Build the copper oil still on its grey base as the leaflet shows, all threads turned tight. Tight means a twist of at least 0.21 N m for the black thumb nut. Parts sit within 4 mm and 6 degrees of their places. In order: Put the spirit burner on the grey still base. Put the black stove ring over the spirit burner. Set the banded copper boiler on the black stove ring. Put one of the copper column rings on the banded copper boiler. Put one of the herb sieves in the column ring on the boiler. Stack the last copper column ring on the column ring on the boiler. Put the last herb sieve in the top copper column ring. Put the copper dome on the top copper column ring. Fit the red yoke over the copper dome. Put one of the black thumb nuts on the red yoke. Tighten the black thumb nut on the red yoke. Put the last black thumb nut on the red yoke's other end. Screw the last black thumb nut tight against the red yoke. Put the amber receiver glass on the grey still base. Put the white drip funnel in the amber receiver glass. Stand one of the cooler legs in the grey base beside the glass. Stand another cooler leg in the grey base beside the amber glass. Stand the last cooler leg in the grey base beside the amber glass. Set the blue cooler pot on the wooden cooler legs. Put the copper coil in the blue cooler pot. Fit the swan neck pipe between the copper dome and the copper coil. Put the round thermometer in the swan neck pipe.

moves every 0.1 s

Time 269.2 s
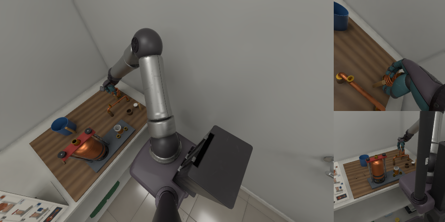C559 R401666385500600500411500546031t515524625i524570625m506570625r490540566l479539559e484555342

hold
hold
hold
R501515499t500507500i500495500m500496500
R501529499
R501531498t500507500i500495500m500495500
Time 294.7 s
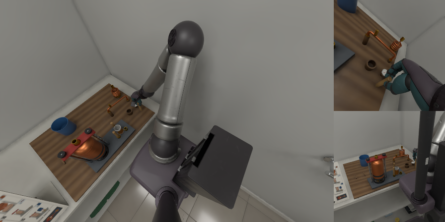C559 R448674367500600500419500558009t516535625i523559625m506558626r490540561l479539555e513547332

R500489498501498500500r500500497l500500498
R498480494501496500500
R492475479500490501500r500501498l500501498
R483476462500484502500
R476478447499479502500t500510497
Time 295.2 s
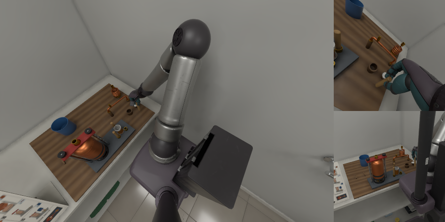C559 R446668362499600500414499551009t516535625i523559626m506558626r490540558l479540552e517544327

R472480440499477502500i500496498m499494497r499501499l500501499
R470480436499475502500t500512496i500495498m499493497
R470481434498475503500r500501499l500501499
R470481434498475503500m500493497r500502499
R471484438498476503500
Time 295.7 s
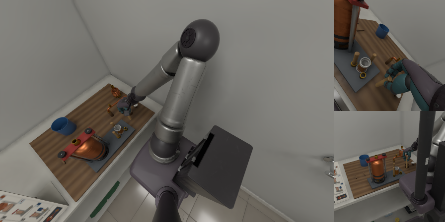C559 R435660338497600498402497522007t516536625i524559625m506558625r490542556l478542551e521543324

R477498451499480502500
R485512467499486502500
R492517482499492501500
hold
hold
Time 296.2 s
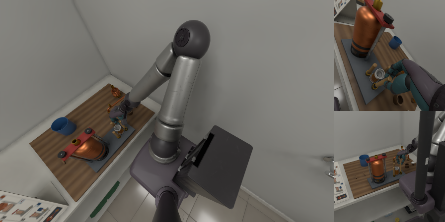C559 R428662325495600496400496503007t516536625i524559625m506558625r490543556l478542551e516546330

hold
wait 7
R501501499
R503502498502500501500m500492496
R504504497504500502500
R504505497
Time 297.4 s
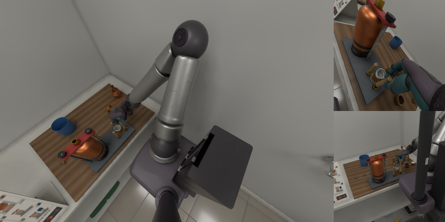C559 R429663324495600497400495503007t516536625i524558625m506557625r490543556l478542551e515546330

R503506498503500501500
R502507499
R501508499
R500508499
R500508499
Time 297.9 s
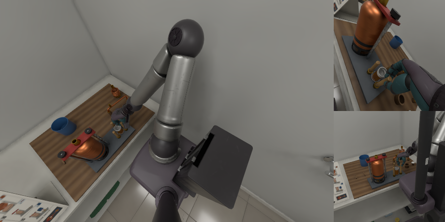C559 R429666324494600500400494502007t516536625i524558625m506557625r490543556l478542551e512546331

R501508500
R501508500
R501507500
R500507499
R500507499
